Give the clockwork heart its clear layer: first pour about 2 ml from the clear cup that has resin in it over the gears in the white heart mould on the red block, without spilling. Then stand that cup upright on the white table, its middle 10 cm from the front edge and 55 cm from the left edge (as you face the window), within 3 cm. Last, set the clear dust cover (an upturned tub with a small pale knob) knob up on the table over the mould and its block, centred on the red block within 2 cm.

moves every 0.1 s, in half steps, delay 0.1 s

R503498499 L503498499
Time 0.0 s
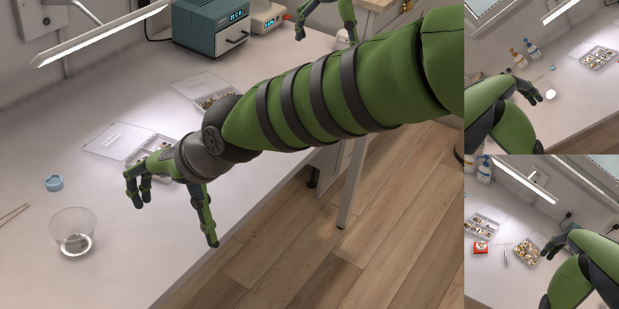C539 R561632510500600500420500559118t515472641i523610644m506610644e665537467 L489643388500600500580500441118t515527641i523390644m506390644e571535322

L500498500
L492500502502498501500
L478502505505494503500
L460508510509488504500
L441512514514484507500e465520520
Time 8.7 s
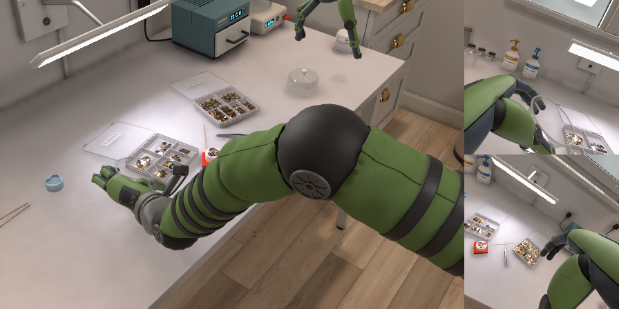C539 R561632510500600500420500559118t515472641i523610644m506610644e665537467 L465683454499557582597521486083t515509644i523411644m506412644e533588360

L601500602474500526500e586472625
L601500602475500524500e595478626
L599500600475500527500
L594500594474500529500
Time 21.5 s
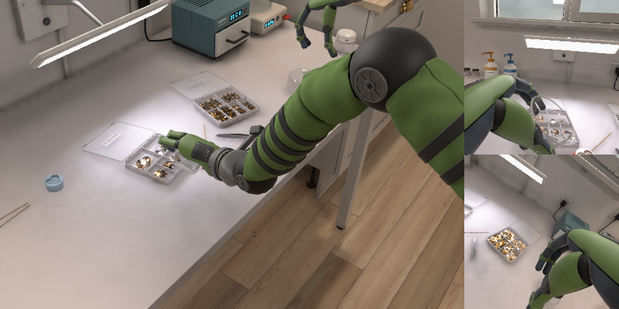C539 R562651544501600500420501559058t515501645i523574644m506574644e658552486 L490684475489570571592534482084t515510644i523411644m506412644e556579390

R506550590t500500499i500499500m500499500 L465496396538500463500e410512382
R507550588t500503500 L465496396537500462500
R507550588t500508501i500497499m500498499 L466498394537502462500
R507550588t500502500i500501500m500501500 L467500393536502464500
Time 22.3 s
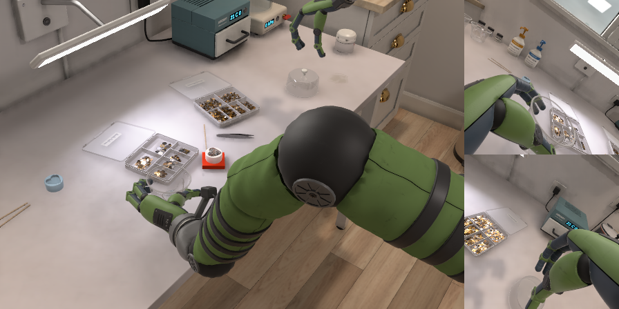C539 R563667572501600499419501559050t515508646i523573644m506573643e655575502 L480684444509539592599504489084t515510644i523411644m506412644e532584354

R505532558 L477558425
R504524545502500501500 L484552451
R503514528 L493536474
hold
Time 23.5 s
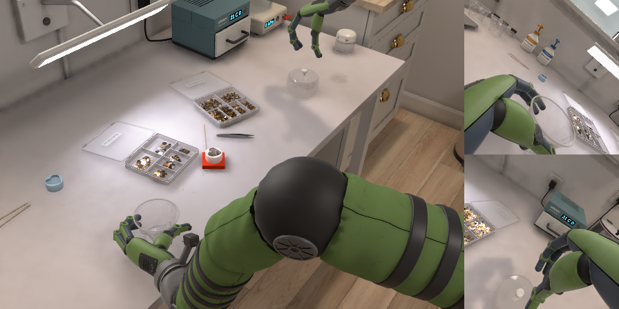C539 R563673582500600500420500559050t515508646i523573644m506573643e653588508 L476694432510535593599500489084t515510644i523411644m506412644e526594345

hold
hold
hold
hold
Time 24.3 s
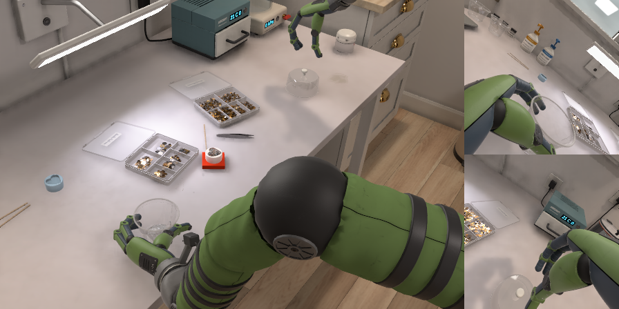C539 R563673582500600500420500559050t515508646i523573644m506573643e653587508 L476694432510535593599500489084t515510644i523411644m506412644e526594346

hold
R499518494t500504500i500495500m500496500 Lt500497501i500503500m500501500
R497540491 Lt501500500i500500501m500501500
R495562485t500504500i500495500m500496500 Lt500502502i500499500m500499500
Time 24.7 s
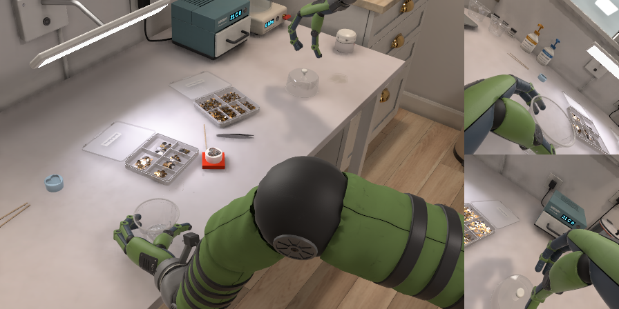C539 R563674582500600500420500559046t515510646i523570644m506571643e653588508 L476694432510535593599500489084t515510644i523411644m506412644e526594346

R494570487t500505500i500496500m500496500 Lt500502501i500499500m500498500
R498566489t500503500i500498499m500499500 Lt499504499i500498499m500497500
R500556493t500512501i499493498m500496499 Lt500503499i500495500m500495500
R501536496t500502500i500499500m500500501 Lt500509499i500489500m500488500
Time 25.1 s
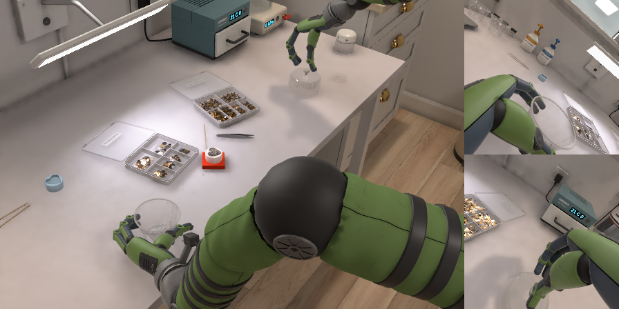C539 R562684580500600500419500559036t515515647i523565643m506568643e651592508 L476694432510535593599500489090t515514644i523409644m506409644e526594346

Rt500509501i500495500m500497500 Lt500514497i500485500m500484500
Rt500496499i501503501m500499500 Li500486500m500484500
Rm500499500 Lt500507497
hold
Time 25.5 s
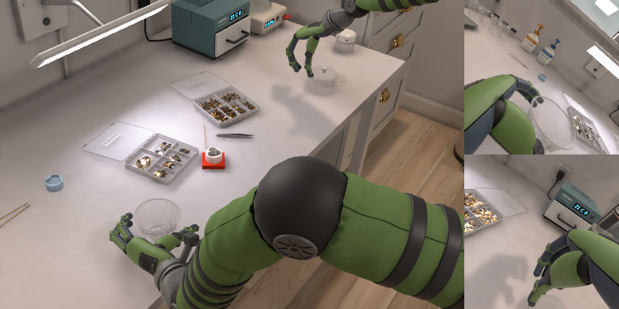C539 R562688580500600500420500559029t515520647i523563643m506565643e650594509 L476694432510535593599500489118t515527641i523392644m506391644e526594346

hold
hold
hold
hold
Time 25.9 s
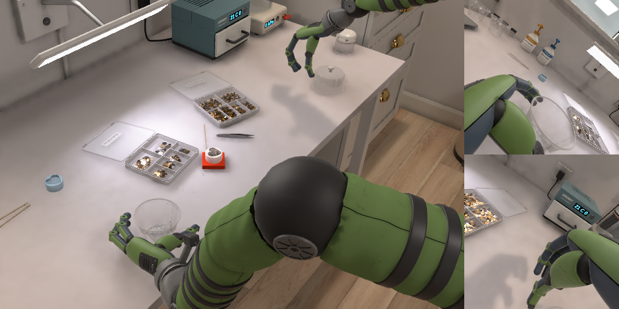C539 R562688580500600500420500559032t515519647i524565643m506565644e650594509 L476694432510535593599500489118t515527641i523390644m506389644e526594346

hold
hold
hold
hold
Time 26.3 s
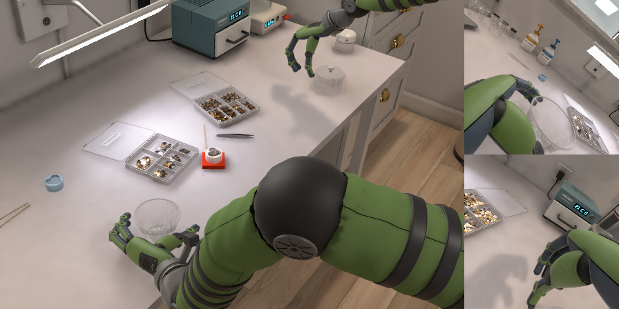C539 R562688580500600500420500559032t515519647i524565643m506565644e650594509 L476694432510535593599500489118t515527641i523390644m506389644e526594346

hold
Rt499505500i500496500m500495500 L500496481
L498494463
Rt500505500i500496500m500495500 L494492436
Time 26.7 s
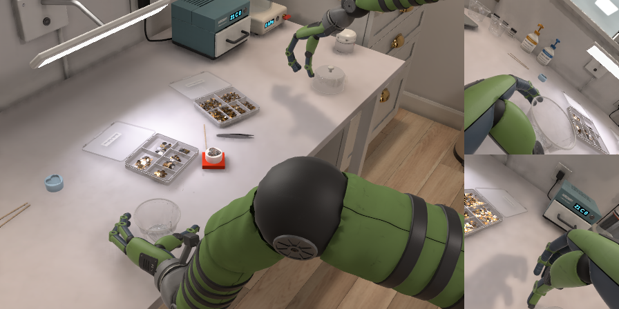C539 R562688580500600500420500559028t515521647i524563643m506563644e650594509 L476694431510535593599500489118t515527641i523390644m506389644e526594345

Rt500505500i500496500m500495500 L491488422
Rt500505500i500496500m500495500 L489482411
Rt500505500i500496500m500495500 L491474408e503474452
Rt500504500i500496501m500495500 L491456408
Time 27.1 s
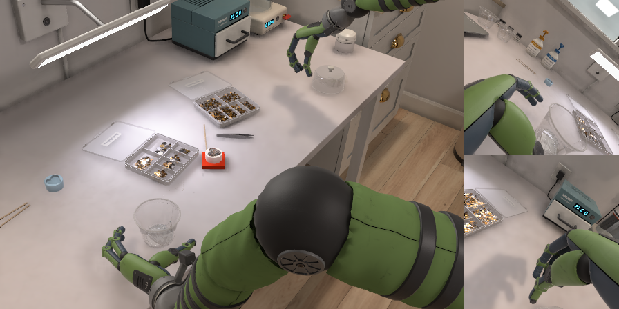C539 R562688580500600500420500559016t515527647i524558643m506557644e650594509 L475693420510535593599500489118t515527641i523390644m506389644e526592339

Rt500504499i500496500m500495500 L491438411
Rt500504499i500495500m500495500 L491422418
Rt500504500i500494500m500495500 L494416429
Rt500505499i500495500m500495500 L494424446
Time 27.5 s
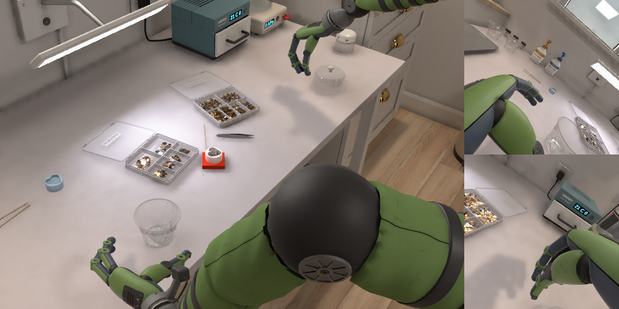C539 R562688580500600500420500559004t515532646i524553644m506550644e650594509 L473684406510535593599500489118t515527641i523390644m506389644e528584331

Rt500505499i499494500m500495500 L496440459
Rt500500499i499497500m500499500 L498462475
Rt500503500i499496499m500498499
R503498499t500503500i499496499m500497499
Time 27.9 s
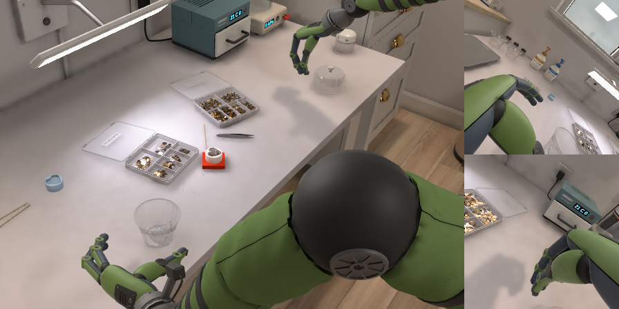C539 R562688580500600500420500559000t515536645i523548644m506547644e650594509 L473675400510535593599500489118t515527641i523390644m506389644e532576325

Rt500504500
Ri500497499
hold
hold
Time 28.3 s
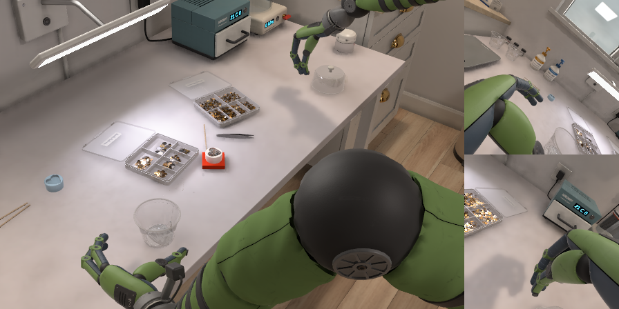C539 R562688580500600500420500559000t515536646i523546644m506545644e650594509 L473674400510535593599500489118t515527641i523390644m506389644e533575325

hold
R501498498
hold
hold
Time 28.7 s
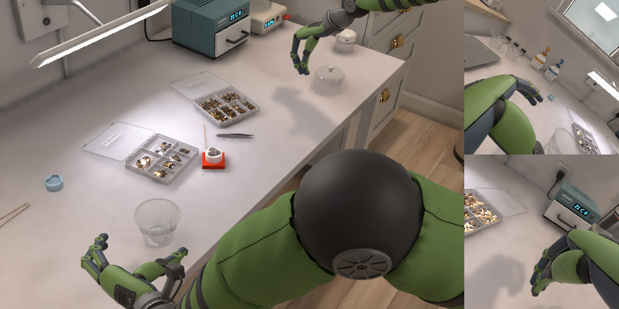C539 R562688580500600500420500559000t515536646i523546644m506545644e650594509 L473674400510535593599500489118t515527641i523390644m506389644e533575325

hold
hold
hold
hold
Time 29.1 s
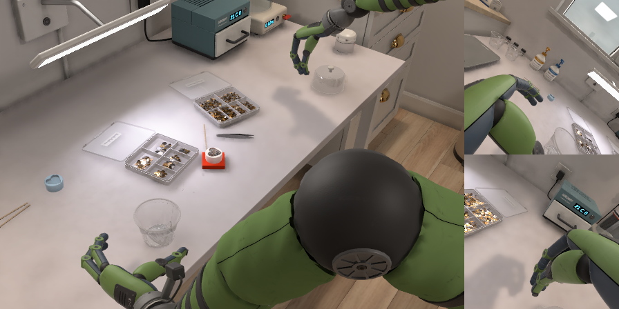C539 R562688580500600500420500559000t515536646i523546644m506545644e650594509 L473674400510535593599500489118t515527641i523390644m506389644e533575325

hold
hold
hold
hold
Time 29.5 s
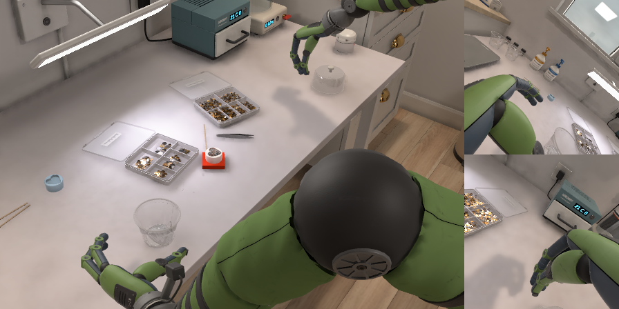C539 R562688580500600500420500559000t515536646i523546644m506545644e650594509 L473674400510535593599500489118t515527641i523390644m506389644e533575325

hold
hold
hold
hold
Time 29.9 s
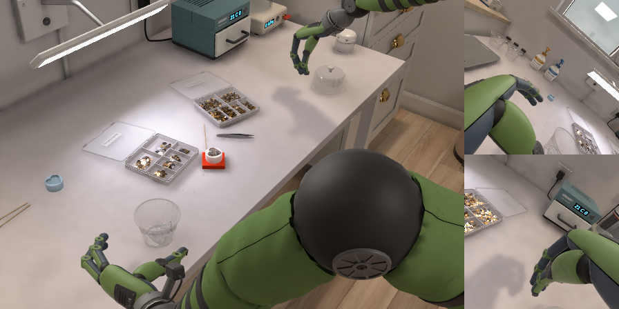C539 R562688580500600500420500559000t515536646i523546644m506545644e650594509 L473674400510535593599500489118t515527641i523390644m506389644e533575325

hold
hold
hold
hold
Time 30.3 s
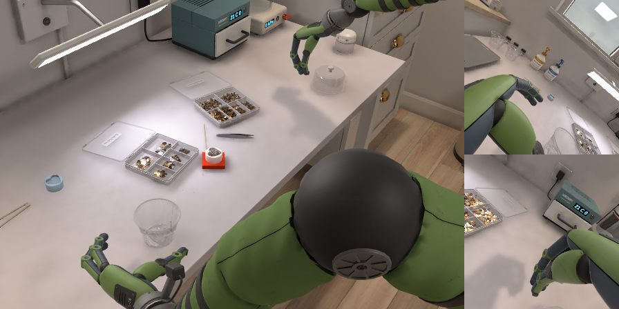C539 R562688580500600500420500559000t515536646i523546644m506545644e650594509 L473674400510535593599500489118t515527641i523390644m506389644e533575325

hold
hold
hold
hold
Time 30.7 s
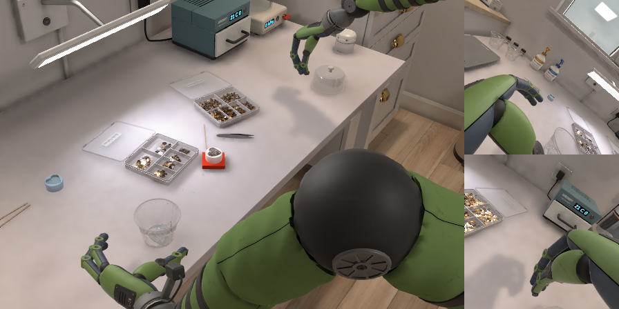C539 R562688580500600500420500559000t515536646i523546644m506545644e650594509 L473674400510535593599500489118t515527641i523390644m506389644e533575325

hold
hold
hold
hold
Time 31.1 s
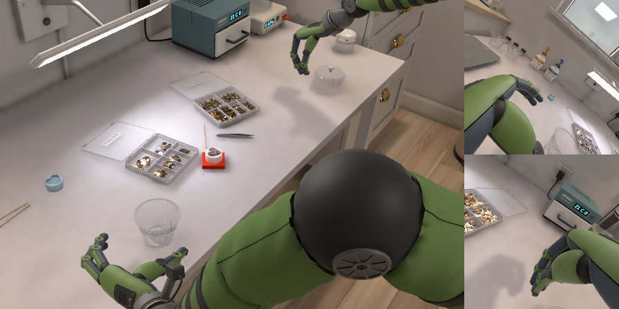C539 R562688580500600500420500559000t515536646i523546644m506545644e650594509 L473674400510535593599500489118t515527641i523390644m506389644e533575325

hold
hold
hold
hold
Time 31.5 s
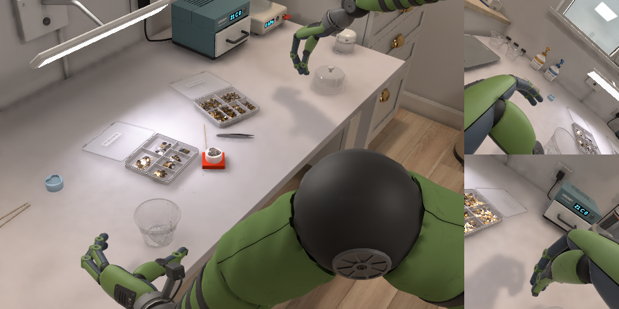C539 R562688580500600500420500559000t515536646i523546644m506545644e650594509 L473674400510535593599500489118t515527641i523390644m506389644e533575325

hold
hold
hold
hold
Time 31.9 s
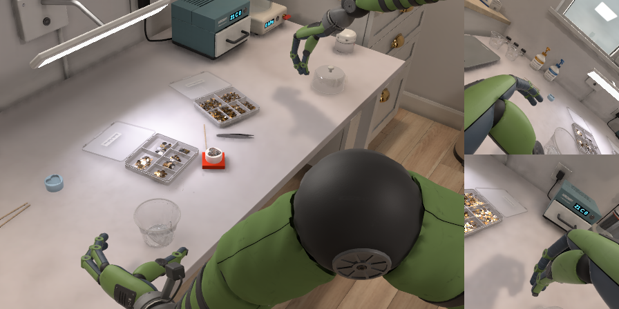C539 R562688580500600500420500559000t515536646i523546644m506545644e650594509 L473674400510535593599500489118t515527641i523390644m506389644e533575325

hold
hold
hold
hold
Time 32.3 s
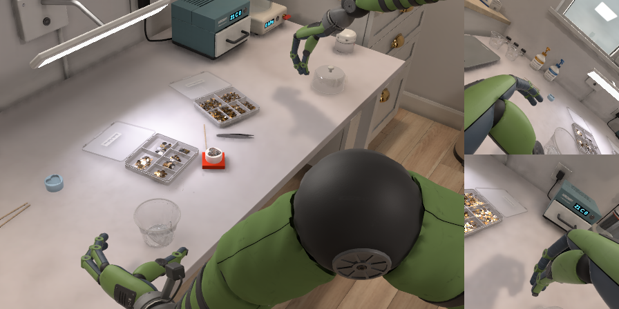C539 R562688580500600500420500559000t515536646i523546644m506545644e650594509 L473674400510535593599500489118t515527641i523390644m506389644e533575325

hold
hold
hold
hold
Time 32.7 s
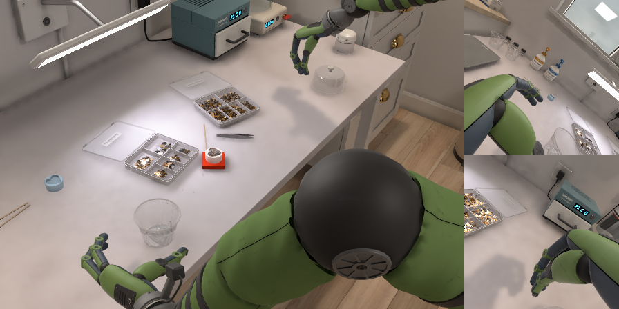C539 R562688580500600500420500559000t515536646i523546644m506545644e650594509 L473674400510535593599500489118t515527641i523390644m506389644e533575325

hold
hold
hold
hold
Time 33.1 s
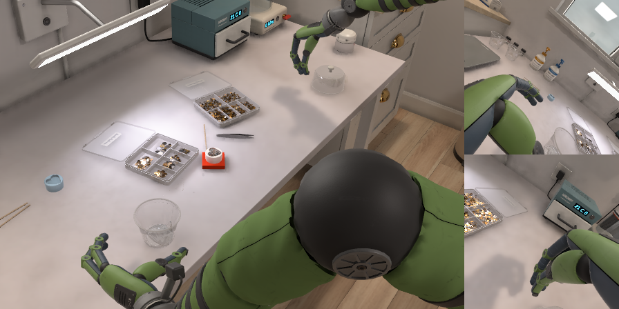C539 R562688580500600500420500559000t515536646i523546644m506545644e650594509 L473674400510535593599500489118t515527641i523390644m506389644e533575325

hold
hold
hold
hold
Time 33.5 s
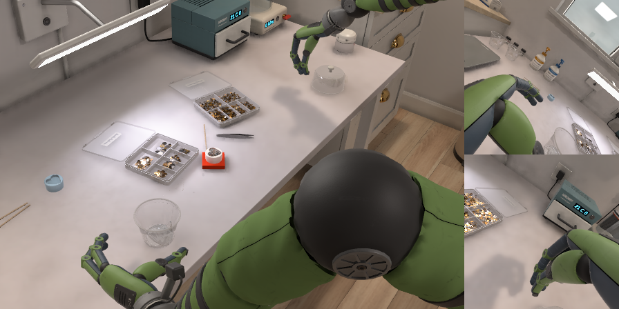C539 R562688580500600500420500559000t515536646i523546644m506545644e650594509 L473674400510535593599500489118t515527641i523390644m506389644e533575325

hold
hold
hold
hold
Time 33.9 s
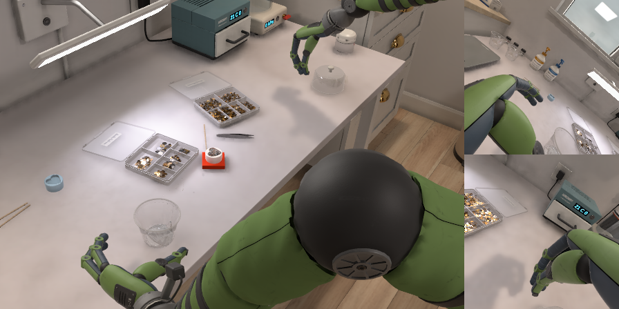C539 R562688580500600500420500559000t515536646i523546644m506545644e650594509 L473674400510535593599500489118t515527641i523390644m506389644e533575325

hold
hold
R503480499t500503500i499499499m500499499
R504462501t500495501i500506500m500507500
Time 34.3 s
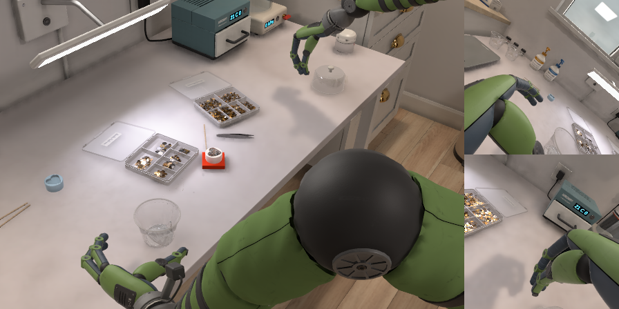C539 R562688580500600500420500559000t515536646i523546644m506545644e650594509 L473674400510535593599500489118t515527641i523390644m506389644e533575325

R514438504t500482501i501517501m500521502
R531428508t500476500i502522500m500523500
R556434517i500517500
R576448526i499509499
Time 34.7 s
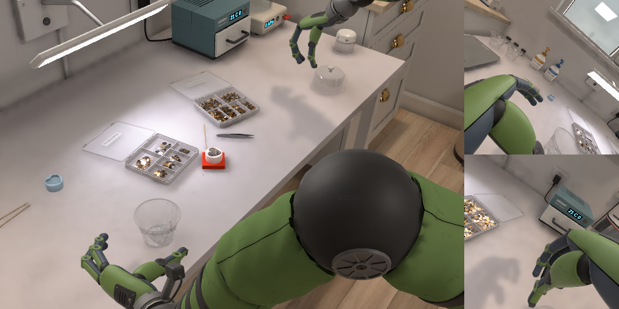C539 R564680581500600500420500559033t515517647i525565644m506566644e652590508 L473674400510535593599500489118t515527641i523390644m506389644e533575325

R589466529m500502500
R590476530t500498500m500501500
R579484525
R562486522
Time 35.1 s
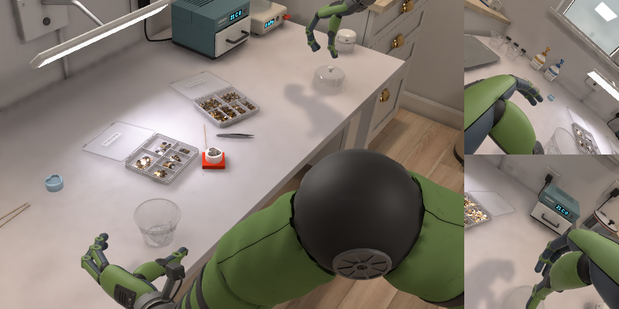C539 R577674585500600500420500559043t515512646i523570644m506570644e662584510 L473674400510535593599500489118t515527641i523390644m506389644e533575325

R540492512
hold
hold
L501498498
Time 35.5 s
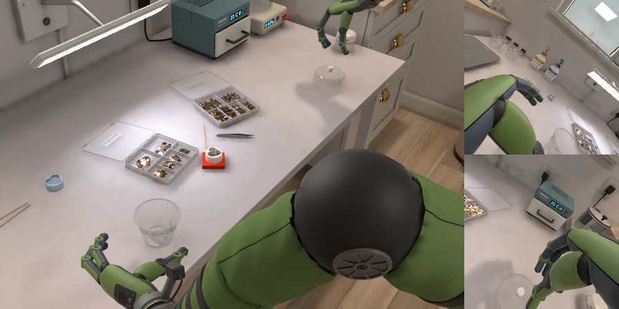C539 R583673588500600500419500559044t515511646i523570644m506570644e668583511 L473674400510535593599500489118t515527641i523390644m506389644e533575325

hold
hold
hold
hold
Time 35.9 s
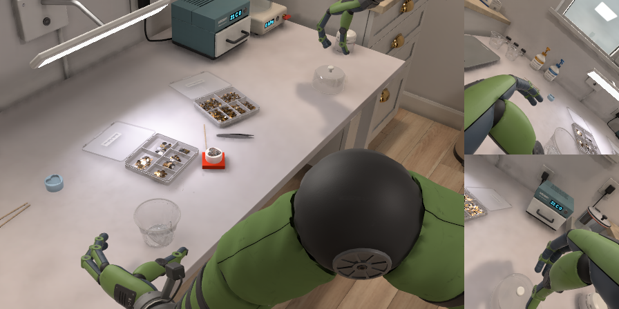C539 R584673588500600500420500559044t515511646i523570644m506570644e668583511 L473674400510535593599500489118t515527641i523390644m506389644e533575325

hold
hold
hold
hold
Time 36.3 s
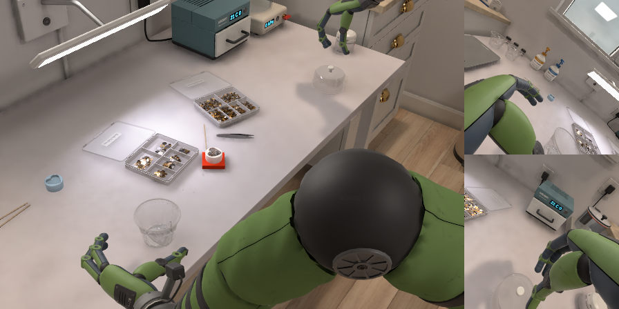C539 R584673588500600500420500559044t515511646i523570644m506570644e668583511 L473674400510535593599500489118t515527641i523390644m506389644e533575325

hold
hold
hold
hold
